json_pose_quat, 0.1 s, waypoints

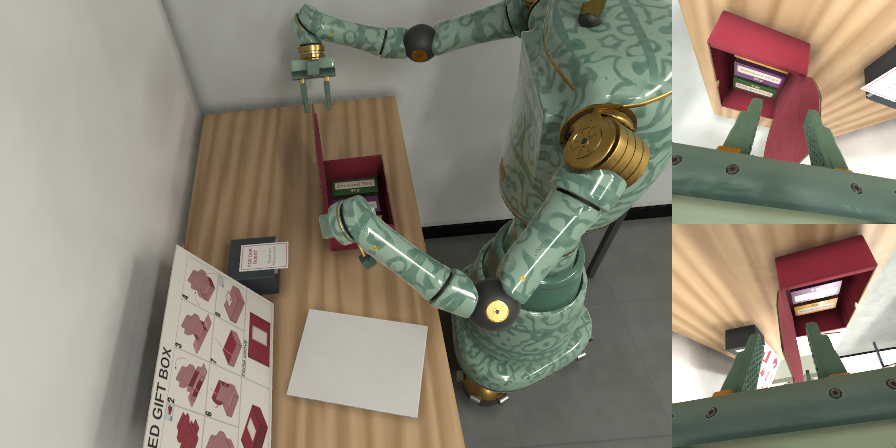R 603 -194 199, -8 63 -77, -99 -13 0, 45. L 512 187 188, 14 -60 -79, 97 25 -2, 45. Base. Camera 414 914 1099, 10 -62 -78, -99 -6 -8
{"right": {"position": [0.603, -0.194, 0.199], "rotation": [0.225, -0.707, 0.620, 0.253], "gripper": 0.045}, "left": {"position": [0.512, 0.187, 0.188], "rotation": [0.252, 0.576, 0.750, -0.205], "gripper": 0.045}, "base": [0.000, 0.000, 0.000]}

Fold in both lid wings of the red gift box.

{"right": {"position": [0.603, -0.195, 0.200], "rotation": [0.224, -0.706, 0.625, 0.248]}, "left": {"position": [0.546, 0.197, 0.198], "rotation": [0.259, 0.615, 0.712, -0.218]}, "base": [0.000, 0.000, 0.001]}
